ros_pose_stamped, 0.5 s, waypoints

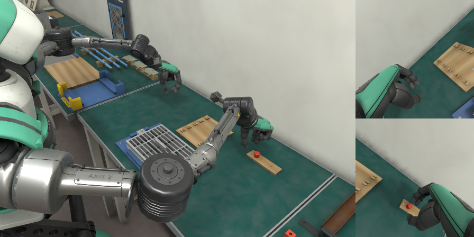R 700 -115 79, 2 1 -100, 97 25 2, 30, tips 15 24 124, 23 69 126, 6 69 125, -10 40 66, -21 39 59. L 568 240 123, 0 -1 -100, -100 -9 0, 18, tips 15 -30 125, 24 -64 125, 6 -63 126, -10 -40 66, -21 -39 59. Base. Camera 215 -658 670, 32 75 -58, 92 -40 -2
right_pose: {position: {x: 0.6996, y: -0.1152, z: 0.0793}, orientation: {x: 0.612, y: 0.791, z: 0.012, w: 0.004}}
right_gripper: {position: 0.0301}
right_thumb: {thumb_x: 0.0149, thumb_y: 0.0243, thumb_z: 0.1242}
right_index: {index_x: 0.0233, index_y: 0.0695, index_z: 0.1257}
right_middle: {middle_x: 0.0064, middle_y: 0.0694, middle_z: 0.1253}
right_ring: {ring_x: -0.0097, ring_y: 0.0402, ring_z: 0.0659}
right_little: {little_x: -0.0214, little_y: 0.0392, little_z: 0.0594}
left_pose: {position: {x: 0.5681, y: 0.2403, z: 0.1226}, orientation: {x: 0.738, y: -0.674, z: 0.002, w: 0.003}}
left_gripper: {position: 0.0180}
left_thumb: {thumb_x: 0.0151, thumb_y: -0.0302, thumb_z: 0.1250}
left_index: {index_x: 0.0243, index_y: -0.0635, index_z: 0.1255}
left_middle: {middle_x: 0.0064, middle_y: -0.0628, middle_z: 0.1257}
left_ring: {ring_x: -0.0097, ring_y: -0.0400, ring_z: 0.0656}
left_little: {little_x: -0.0209, little_y: -0.0387, little_z: 0.0592}
base: {forward: 0.0000, left: 0.0000, turn_left: 0.000}

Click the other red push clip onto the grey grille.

right_pose: {position: {x: 0.7327, y: -0.1188, z: 0.0533}, orientation: {x: 0.612, y: 0.791, z: 0.014, w: 0.011}}
right_thumb: {thumb_x: 0.0148, thumb_y: 0.0237, thumb_z: 0.1243}
right_index: {index_x: 0.0234, index_y: 0.0701, index_z: 0.1249}
right_middle: {middle_x: 0.0066, middle_y: 0.0700, middle_z: 0.1252}
right_ring: {ring_x: -0.0097, ring_y: 0.0403, ring_z: 0.0656}
right_little: {little_x: -0.0212, little_y: 0.0387, little_z: 0.0596}
left_pose: {position: {x: 0.5678, y: 0.2403, z: 0.1224}, orientation: {x: 0.738, y: -0.674, z: 0.002, w: 0.004}}
left_gripper: {position: 0.0181}
left_thumb: {thumb_x: 0.0152, thumb_y: -0.0307, thumb_z: 0.1251}
left_index: {index_x: 0.0243, index_y: -0.0636, index_z: 0.1255}
left_middle: {middle_x: 0.0063, middle_y: -0.0621, middle_z: 0.1258}
left_ring: {ring_x: -0.0099, ring_y: -0.0399, ring_z: 0.0649}
left_little: {little_x: -0.0205, little_y: -0.0386, little_z: 0.0592}
